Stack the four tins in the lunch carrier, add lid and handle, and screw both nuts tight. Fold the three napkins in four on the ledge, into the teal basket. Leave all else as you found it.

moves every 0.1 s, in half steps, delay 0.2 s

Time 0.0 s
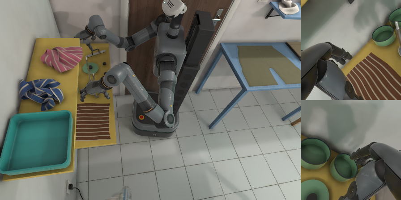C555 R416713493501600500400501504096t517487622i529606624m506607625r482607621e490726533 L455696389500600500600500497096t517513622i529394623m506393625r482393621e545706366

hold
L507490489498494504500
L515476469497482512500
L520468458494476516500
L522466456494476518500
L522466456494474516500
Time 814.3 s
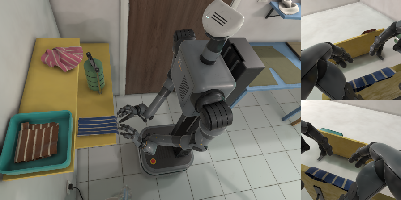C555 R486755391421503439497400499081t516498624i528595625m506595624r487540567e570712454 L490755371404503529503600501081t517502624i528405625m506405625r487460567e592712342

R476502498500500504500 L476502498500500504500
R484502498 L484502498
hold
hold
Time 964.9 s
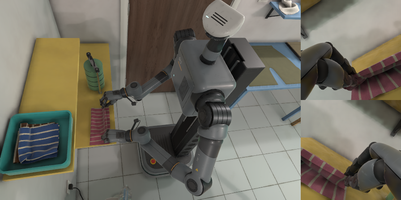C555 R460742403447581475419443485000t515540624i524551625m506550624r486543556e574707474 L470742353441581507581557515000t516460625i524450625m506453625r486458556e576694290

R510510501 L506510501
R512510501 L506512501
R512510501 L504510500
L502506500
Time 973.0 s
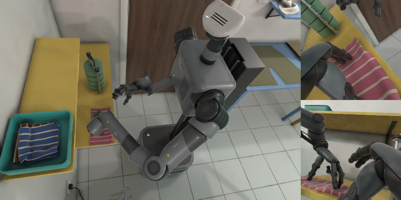C555 R484736413450549429439421489081t517498624i528595625m506595624r487540566e599700465 L461749376500600502518502402096t517513622i529396624m506393625r487460566e531679299

hold
hold
hold
hold
L500502500
hold
L500502500
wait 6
L500504500
hold
hold
R498500500
hold
Lt501499500
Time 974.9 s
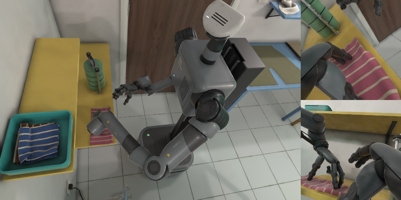C555 R485736413450549429439421489081t517498624i528595625m506595624r487540566e599700465 L461750376500600502518502402096t517513622i529396624m506393625r487460566e531679299

hold
hold
Lt500498500
L500502500m500501500
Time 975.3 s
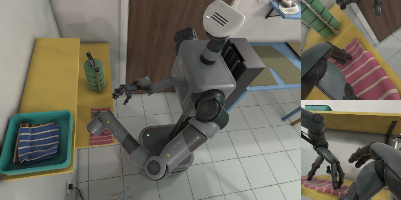C555 R485736413450549429439421489081t517498624i528595625m506595624r487540566e599700465 L461750376500600502518502402096t517513621i529396624m506393625r487460566e531679299

L498502500500498500500t500497500
L492502501500494500500t501496501e496496500
L486502501500490500500
L482502500500488500500t500497501
L482502502502486500500
L484504502502486500500
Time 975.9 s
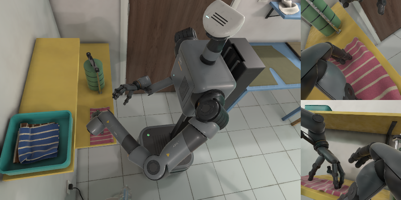C555 R485736413450549429439421489081t517498624i528595625m506595624r487540566e599700465 L459750376499600502522502403096t518510622i529396624m506393624r487460566e530678299

L484504502500488500500
L484504502500488500500
L484504500502486500500m500499500
L484504498502482500500
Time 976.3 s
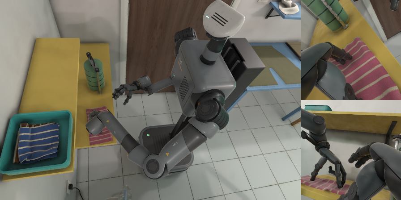C555 R485736413450549429439421489081t517498624i528595625m506595624r487540566e599700465 L455749376499600502532502405096t518510622i529396624m506393625r487460566e529679301

L486502499500480500500t499498500
L488504499500480502500
L490504499502480502500t499498500
L490502499502480500500t499498501m500501500
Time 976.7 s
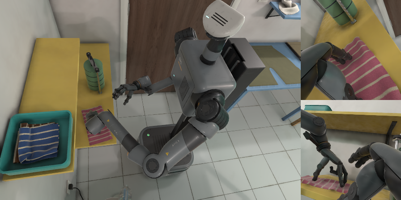C555 R485736413450549429439421489081t517498624i528595625m506595624r487540566e599700465 L452749376499600502545502411096t518509622i529396624m506392624r487460566e530680301

L488502499502480500500
L488504499500480500500
L488504499500480500500
L488502499500480502500t500498500
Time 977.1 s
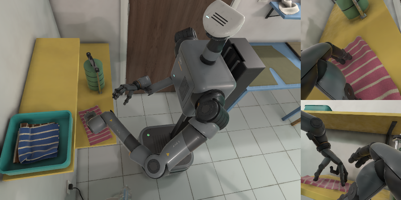C555 R485736413450549429439421489081t517498624i528595625m506595624r487540566e599700465 L450749376499600502557502418096t517510622i529396624m506393624r487460566e532683302

L488504497502480502500t501498500
L492504497502480500500
L496502498500480500500
L498502498500478500500
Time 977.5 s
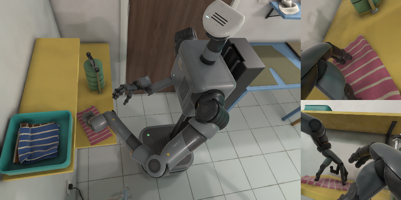C555 R485736413450549429439421489081t517498624i528595625m506595624r487540566e599700465 L447749375498600502569502427096t517510622i529396624m506393624r487460566e533686303

L498502496500478502500
L498502496500478502500t501499500
L498502498502478500500
L498504498502478500500
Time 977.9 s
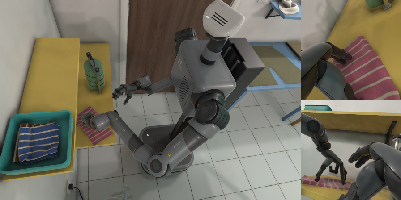C555 R484736413450549429439421489081t517498624i528595625m506595624r487540566e599700465 L447749375498600501578502437096t517509622i529396624m506393624r487460566e536688304

L498502498500480500500t502500500
L500502498500482500500
L500502498500482502500
L500502498500482502500
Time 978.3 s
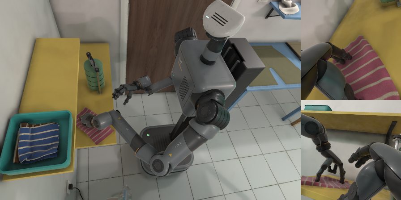C555 R484736413450549429439421489081t517498624i528595625m506595624r487540566e599700465 L446749374498600501587502451096t517509622i529396624m506393624r487460566e539693307

L502502500500484500500
L502502498500484500500
L502502498500484500500
L502502498500482500500
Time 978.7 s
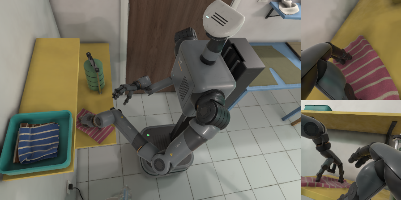C555 R485736413450549429439421489081t517498624i528595625m506595624r487540566e599700465 L446749374498600501592502461096t518509622i529396624m506393624r487460566e540695309

L502502498500482500500
L502502498500482500500
L504502498500480500500
L506502499500478500500
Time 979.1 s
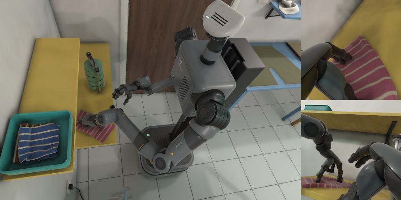C555 R485736413450549429439421489081t517498624i528595625m506595624r487540566e599700465 L447749373498600501597502475096t518509622i529396624m506393624r487460566e543698312

L506502499500478500500
L504502500500478500500
L504502498500478500500
L506502499498480500500t500499500
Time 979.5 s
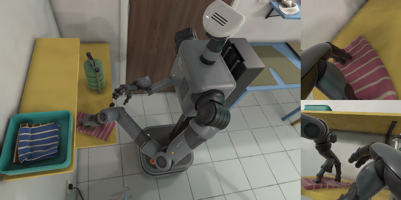C555 R485736413450549429439421489081t517498624i528595625m506595624r487540566e599700465 L448749373498600501599502488096t518509622i529396624m506393624r487460566e544700314

L506502499498480500500
L508502499500480500500m500501501
L512502501500480500500
L512502501500480500500m500501501e507504511
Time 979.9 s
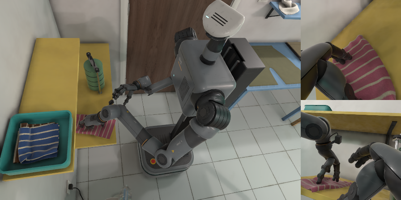C555 R484736413450549429439421489081t517498624i528595625m506595624r487540566e599700465 L449749373498600500600502505096t518508622i529396624m506393624r487460566e546702319

L514502501500484500500
L514504501
L516504504
L518504502m500502500
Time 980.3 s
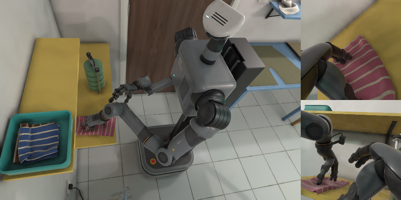C555 R485736413450549429439421489081t517498624i528595625m506595624r487540566e599700465 L451749373497600500598503517096t518508622i529396624m506392625r487460566e547703321

L516504502
hold
Lm500502500
hold
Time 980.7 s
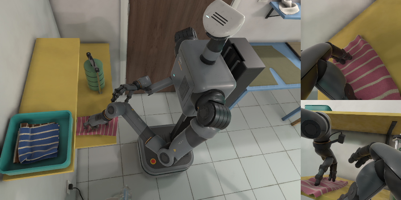C555 R485736413450549429439421489081t517498624i528595625m506595624r487540566e599700465 L454749374497600500598503518096t518508622i529396624m506393625r487460566e550704320

hold
Lt499500500
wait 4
L500502500500500500500
hold
hold
hold
Lt500500501m500501500
hold
Lt501500500
Lm500499500
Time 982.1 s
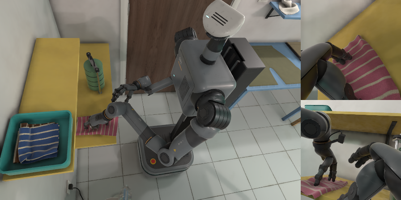C555 R485736413450549429439421489081t517498624i528595625m506595624r487540566e599700465 L455749374497600500598503518096t517508622i529396624m506394624r487460566e550704320

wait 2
L504504500500498500500
L506504501500494500500
L508502501500494500500
L508502501500494500500
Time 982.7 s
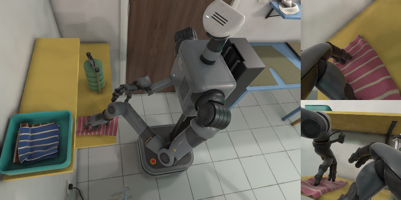C555 R485736413450549429439421489081t517498624i528595625m506595624r487540566e599700465 L455749374497600500598503519096t518508622i529396624m506393624r487460566e550704321

L508504501500494500500
L506502499500494500500
L504502498
hold
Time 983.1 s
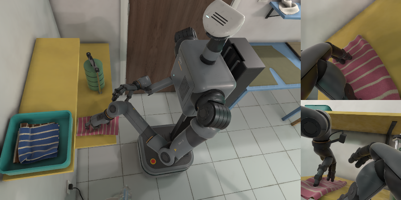C555 R484736413450549429439421489081t517498624i528595625m506595624r487540566e599700465 L457749374498600500597502524096t518508622i529396624m506392624r487460566e551705322

Lm500502501
hold
hold
hold
hold
hold
Lm500502500
hold
Lm500502500
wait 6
R507504489497500506500e498502504 L500486500498502500500t499493503i500505501m500506500
R514508479497500512500e498502500 L502472498500504502500t499494502m500511500
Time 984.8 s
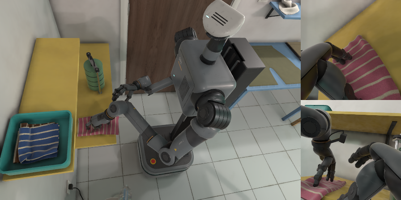C555 R484736413450549429439421489081t517498624i528595625m506595624r487540566e599700465 L457749374497600500597503525096t518508622i529396624m506393624r487460566e551705322

R512508481499500510500e496502498 L507470493507506509500i500503500m500505500
R505506488499500508500e494502499 L515480487515506514500i500500499m500505500
R505506490499498506500e494504501 L518484486519506516500i500498498
R503506492499500506500e494504501 L518484486519506516500i500497498
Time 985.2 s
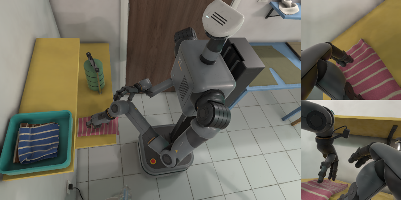C555 R486738409447544428445417490081t517498624i528595625m506595624r487540566e599700465 L458744373492600505597507522082t517502624i528405627m506402625r487460566e555705318

R503506492499500506500e494502503 L517486488519506516500i500496498
R503506492500500504500e494502503 L518486486519506516500i500496498
R503504490500500504500e494504503 L518486486519506516500i501495498
R503504490499500506500e494504501 L519486486517506516500t500490501i501496499m500505500r500500499
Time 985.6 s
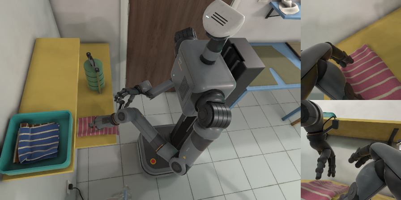C555 R487739408445541427448415490081t517498624i528595625m506595624r487540566e598701465 L461741371482597517597515519080t517502624i528406627m506404625r487460566e563706312

R503506492499500508500 L523490488519506516500t500501500i501494498m500501500r500500501
R505508492499502506500 L527494491520508518500i500497498m500499500
R505508492499502506500 L531498491522508520500t500505499i500497498r500500501
R505508492499502508500e492504499 L531498491520508522500i500497498
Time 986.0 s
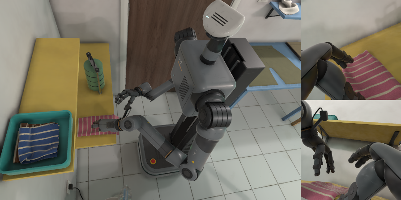C555 R488740406443538427452413491081t517498624i528595625m506595624r487540566e596702465 L466738369472591531596524517076t517498624i528405627m506406625r487460566e574705306

R503508492499502508500e489504505 L531498491520510520500i500496498
R503508492499502508500e492504503 L529498493520510520500i500496498
R503508492499500506500e492504499 L529498493522508520500t500497500i501493498m500502500
R505506492499500506500e492504499 L531500491522508520500t500488501i500497499m500506500r500500497
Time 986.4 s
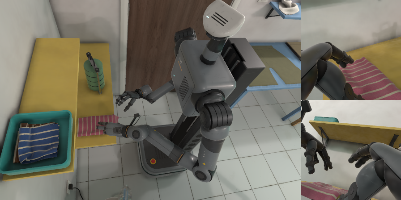C555 R489742404439534428458410493081t517498624i528595625m506595624r487540566e595703464 L473736368460578548592538514080t517502623i528406627m506404625r487460567e592704306

R505508492499502508500e492504501 L531500491520510520500t500501500i500497498m500499500r500500499
R503508492499502508500e490504501 L531502493518508522500i500498498m500498500
R503508490499502508500e490504501 L528506497512504525500r500500501
R503508490501502506500e490504499 L526512499501502528500r500500501
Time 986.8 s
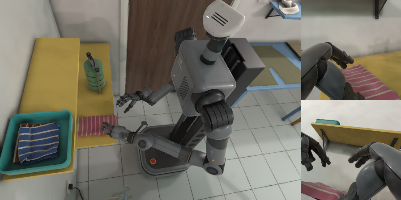C555 R489743402437530428463407494081t517498624i528595625m506595624r487540566e593704464 L479735367453563561586549515078t517499624i528405627m506405625r487460566e605705316

R503508490501502506500e490506499 L526516501495500528500t500501500i500499499
R503508488499502508500e488506499 L526516503495500530500i500501500
R503510488499504508500e488506499 L526516503495500530500
R503510488499504508500e488506499 L526516503495500530500
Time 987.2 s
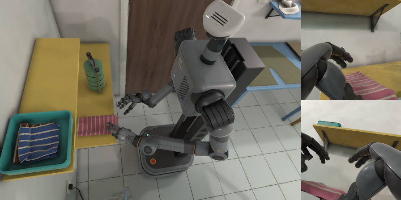C555 R490745400434527429468406494081t517498624i528595625m506595624r487540566e591705464 L485738367441553561573567513081t517502624i528403625m506405625r487460567e613705333

R503508490499502506500e488506499 L524514502495500528500e502500524
R503508490499502506500e488504499 L524514502495500528500e498500504
R503510488501502508500e486506499 L524514502495500530500e494502495
R503510488501502508500e486506497 L522516502495500530500e491506493
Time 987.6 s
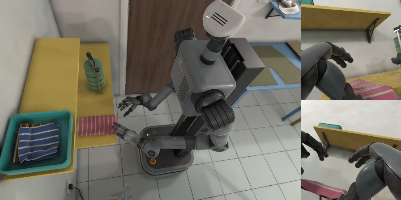C555 R491746398431523431473404496081t517498624i528595625m506595624r487540566e588706463 L490740368431541559557581510081t517502624i528404625m506405625r487460567e614705340

R503510488499502506500e486506497 L516520504493494525500e488506501
R503510488499504506500e484506496 L512524505492488521500e489504509
R501510488499504508500e482506494 L509524509492484521500e487506513
R503512486499504506500e482508494 L509524509490484521500e483508510
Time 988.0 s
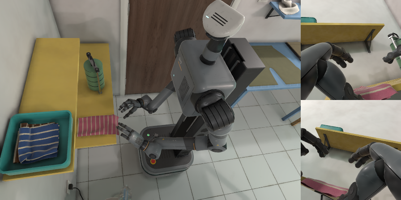C555 R491748395429519432478403496081t517498624i528595625m506595624r487540566e585707462 L493744368421530553540591508081t517502624i528404625m506405624r487460567e611706340

R503512486499504506500e482506494 L507524507490484521500e479508508
R503510486499502508500e480506494 L507524507492484521500e476510504
R501510486499502508500e481506492 L507524509492484521500e470510501
R501510488501502506500e483506492 L507524507490484519500e470510501
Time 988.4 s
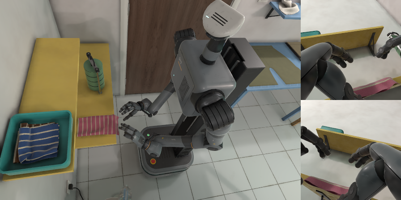C555 R492751393426514434483401498081t517498624i528595625m506595624r487540566e581709461 L495749369411519541523597506081t517502624i528404625m506405624r487460567e607708342

R501508492e490502495 L504514504493490511500e480506500
Re496502500
R502500500500500500500
L502500500
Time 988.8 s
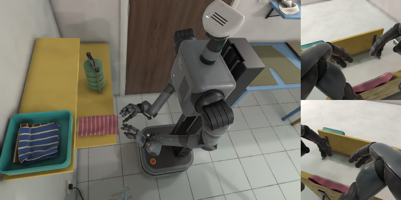C555 R492752391425512435486401497081t517498624i528595625m506595624r487540566e578710460 L496752370406512533513599502081t517502624i528404625m506405624r487460567e602709342

R498500500500502500500 L500502500500500500500
R490506495499504506500 L490506499499498506500
R483510490499506512500 L480510498499496512500e458510498
R477512488497506514500 L476512498499494514500e448512495
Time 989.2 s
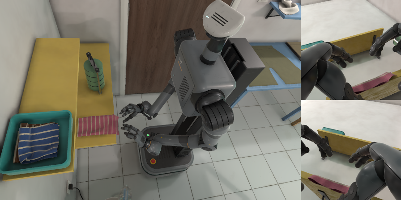C555 R492753391424511436488401498081t517498624i528595625m506595624r487540566e577710459 L495752370406511533512599502081t517502624i528404625m506405624r487460567e601710342

R477512490499506512500 L476512496497492512500e450510497
R479508492499504510500 L478506496497494510500
R482502496499502506500 L482502498
R482500496500500504500 L482502498500500504500
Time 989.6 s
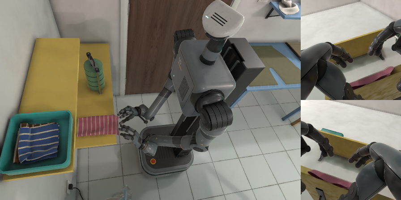C555 R487755388421503439497400500081t517498624i528595625m506595624r487540566e569712452 L490754369404502528503600501081t517502624i528404625m506405624r487460567e590712341

R482502496500500504500 L482502496500500504500
R478502496 L478500496
R476500498 L478500496
R484498498 L484500498
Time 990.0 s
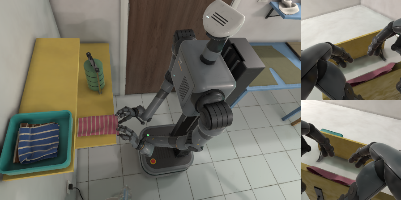C555 R483755388421500439500400500081t517498624i528595625m506595624r487540566e565713450 L487754368404500528500600500081t517502624i528404625m506405624r487460567e586712342

hold
hold
hold
hold
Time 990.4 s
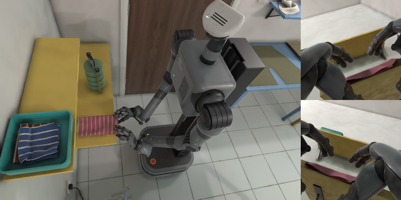C555 R481755387421500439500400500081t517498624i528595625m506595624r487540566e562713449 L484754368404500528500600500081t517502624i528404625m506405624r487460567e583713342

Rt500501500i500498500m500497500 L500498500t500497500i500502500m500503500
R498496500t500507500i499493500m500491500 L498496500t500492500i499508500m500509500
Rt500510500i499489500m500488500 L498494500t500488500i499511500m500512500
R500496500t500510500i499490500m500494500 L500496500t500490500i499511500m500506500
R502496500t500508500i500497500m500495500 L502498500t500496500i500504500m500505500
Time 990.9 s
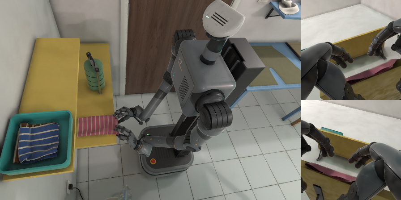C555 R481754387421500439500400500076t517500624i528592625m506592624r487540566e562713449 L484754368404500528500600500075t517499624i528407625m506408625r487460567e584713341

R502496500t500502500i500497500 L502496500t500501500i500499500m500501500
Rt500502500 L502496500t500494500i500502500m500505500r500500499
R502498502i500499500 L502498500t500499500i500502500m500502500r500500501
Rt500510499i500496499m500495499r500500498 L502500500t500495500i500503500m500503500r500500499
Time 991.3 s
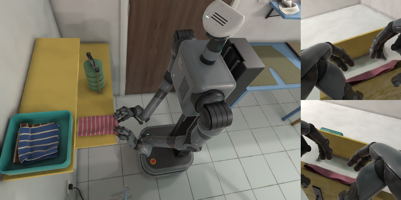C555 R481754387421500439500400500057t517510624i527584625m506583625r487540566e563713450 L484753368404500528500600500058t517491624i527416625m506416625r487460567e585713341

R502498500t500499500i500500499m500499500r500500501 Lt500501500i500501500m500499500r500500501
Rt500499500m500501500r500500501
Rr500500501
Rt500503499i500497500m500497500 Lt500498500i500503500m500503500
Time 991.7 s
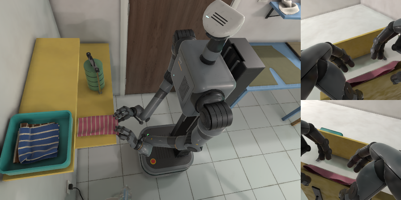C555 R481753387421500439500400500050t517514624i527581624m506580624r487540566e564713450 L484753368404500528500600500053t517488624i527418625m506419625r487460567e585713341

R504500500t500509500i499491501m500491501 L504498500t500492500i499508500m500509500
R508498501t500503500i500498501m500499500 L508498501t500499500i500501500m500502500
R508498501t501512499i500494500m500495499r500500498 L510498501t500491499i500504499m500503499r500500498
R508498501t500502500m500496500r500501500 L508496503t500499500i500503500m500502500r500500499
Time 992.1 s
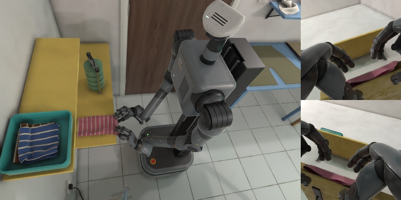C555 R481753387421500439500400500047t517515623i526579624m506578625r487540567e564713450 L485753368404500528500600500048t517486624i526421625m506421625r487460567e586713341

R506498501t500503500i499494500r500500501 L506498501t500496500i500505500m500505500
R504498502t499498500i500499500m500499500r500500501 L504498500t500497500i500504500r500500501
R504498500t500511498i500495499m500495498r500500499 L504498500t500497500i500502500m500501500
R504498500t500501500i500499500m500498500r500500499 Lt501486497i499507498m500506498r500500498
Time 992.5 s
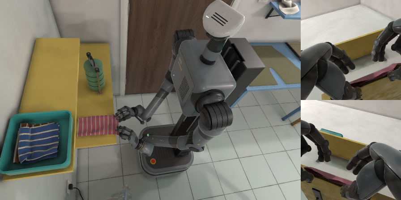C555 R483753388421500439500400500034t517521624i526572625m506573625r487540567e566712451 L487752368404500528500600500038t517481624i526426625m506426624r487460566e588712341

Rt501505499i500496499m500497499 L502498500t500499500i500502500m500502500r500499500
Rt500496501i500501501m500501501r500500501 Lt500496500i500503500m500503500r500500499
Lt499505501i500498501m500499501r500500501
hold
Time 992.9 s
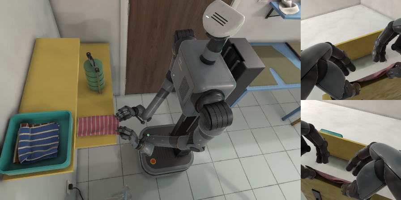C555 R484752388421500439500400500028t517526623i526570624m506570624r487540566e567712452 L487752368404500528500600500025t517472622i526431624m506431623r487460565e588712341

hold
hold
R500498500t500503500i500495500m500497500 L500498500t500497500i500503500m500502500
Rt500505500i499493500m500495500 Lt500495500i500505500m500505500
R500498500t500505500i499493499m500495500 L500498500i500505500
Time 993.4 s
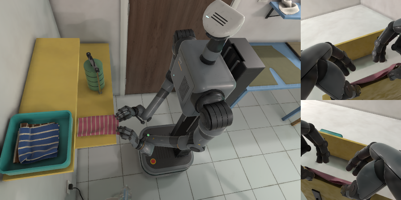C555 R484752388421500439500400500031t517523624i526571625m506571625r487540567e566712452 L487752368404500528500600500031t517477623i526430625m506430624r487460566e588712341

R500496500t500504500i499493499m500495500 L500498500t500496500i500505500m500505500
Rt500504500i499494500m500495500 Lt500497500i500505500m500505500
Rt500504500m500495500 Lt500497500i500505500m500505500
Rt500504500i500495500m500495500 Lt500496500i499505500m500505500
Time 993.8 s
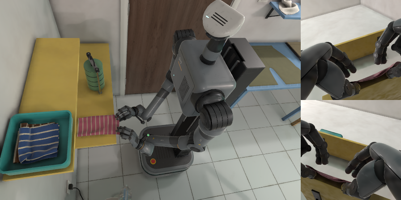C555 R484752388421500439500400500018t517529624i525562624m506564625r487540567e567712452 L487751368404500528500600500019t517472623i525436625m506436624r487460566e589712341

Rt500504500i499494500m500495500 Lt500496500i499505500m500505500
Rt500505500i499494500m500495500 Lt500496500i499506500m500505500
Rt500505500i499494500m500495500 Lt500496500i499506500m500505500
Rt500505500i499493499m500495500 Lt500496500i499506500m500505500
